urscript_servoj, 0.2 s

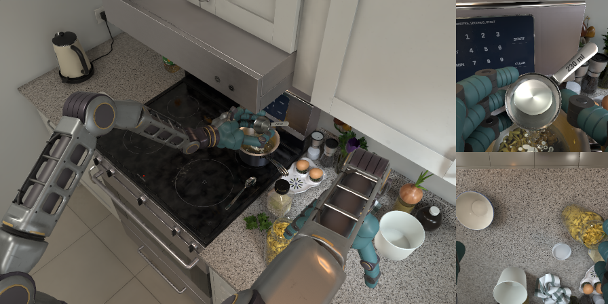R joints 7 23 9 89 -25 70 -80, 690 -301 373, 0 0 -100, 0 100 0, 202, tips 0 -119 232, 37 116 235, 0 116 235, -37 116 235. L joints 12 59 -4 84 -40 -37 97, 1066 245 169, 92 -26 -30, -27 -96 1, 69, tips 0 51 231, 37 -31 235, 0 -46 234, -37 -35 234. Torso joints 224. Camera 162 -433 1359, 46 44 -77, 68 -73 -1
servoj([0.1160, 0.4068, 0.1531, 1.5506, -0.4380, 1.2267, -1.3889]) # right
rq_move(0) # right
set_thumb([0.000, -0.119, 0.232]) # right
set_index([0.037, 0.116, 0.235]) # right
set_middle([0.000, 0.116, 0.235]) # right
set_ring([-0.037, 0.116, 0.235]) # right
servoj([0.2170, 1.0237, -0.0617, 1.4576, -0.6902, -0.6443, 1.6978]) # left
rq_move(167) # left
set_thumb([0.000, 0.051, 0.231]) # left
set_index([0.037, -0.031, 0.235]) # left
set_middle([0.000, -0.046, 0.234]) # left
set_ring([-0.037, -0.035, 0.234]) # left
set_torso([0.224])

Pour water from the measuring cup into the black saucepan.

servoj([0.2329, 1.0526, -0.0549, 1.4511, -0.6760, -0.7246, 1.6717]) # left
rq_move(186) # left
set_thumb([0.000, 0.027, 0.226]) # left
set_index([0.037, -0.017, 0.230]) # left
set_middle([0.000, -0.032, 0.231]) # left
set_ring([-0.037, -0.025, 0.231]) # left
